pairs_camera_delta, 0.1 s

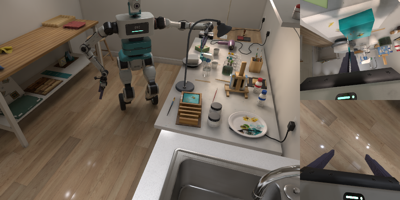R -531 -59 2279, -31 81 50, -25 -58 78, 128. L 466 -476 1924, -38 85 -37, 90 24 -37, 6. Base. Camera 1651, -2 -80 -60

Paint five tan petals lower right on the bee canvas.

R: position x=+0 y=+0 z=+0 | L: position x=+0 y=+1 z=+1 grip=-6 | base forward=+0 left=+0 turn_left=+0.0
